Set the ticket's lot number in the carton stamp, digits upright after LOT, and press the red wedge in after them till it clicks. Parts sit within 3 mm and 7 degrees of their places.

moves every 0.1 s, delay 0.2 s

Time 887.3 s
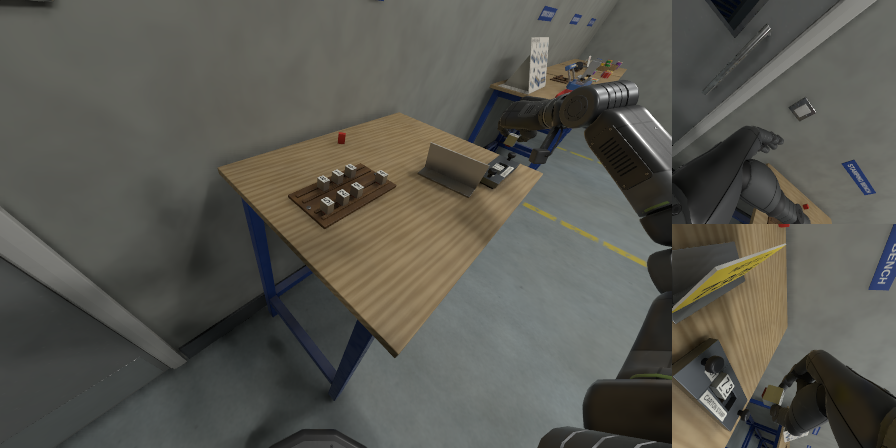C544 R628557403558561554432500573011t516527624i516561626m506545563r490543556l478542551e622547287 L437499282546505589587475456096t515512623i521394624m504394625r487393622l472396602e373531213

R500525499
R499517498
R498508499
R499504499
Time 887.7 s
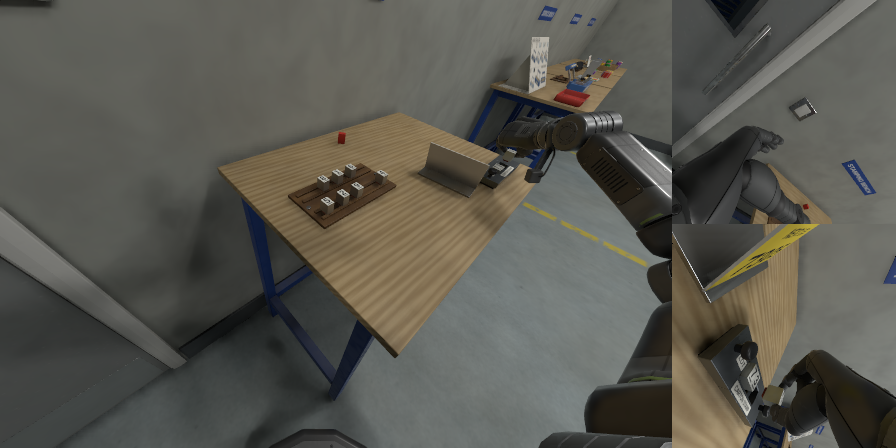C544 R632568404558561554432500573011t516527624i516561626m506545563r490543556l478542551e623549285 L437499282546505589587475456096t515512623i521394624m504394625r487393622l472396602e373531212

hold
hold
hold
hold
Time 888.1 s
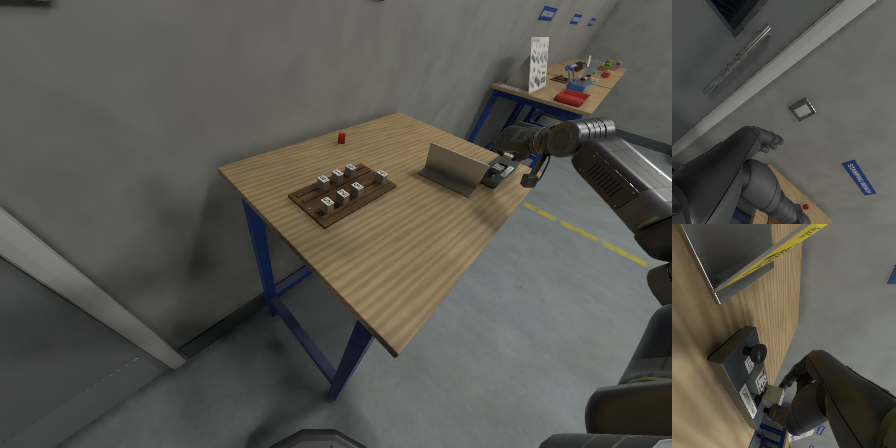C544 R632571404558561554432500573011t516527624i516561626m506545563r490543556l478542551e623550285 L437499282546505589587475456096t515512623i521394624m504394625r487393622l472396602e373531212

hold
hold
hold
R499497498
R498497498
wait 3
R500499499499499500500
R500501500
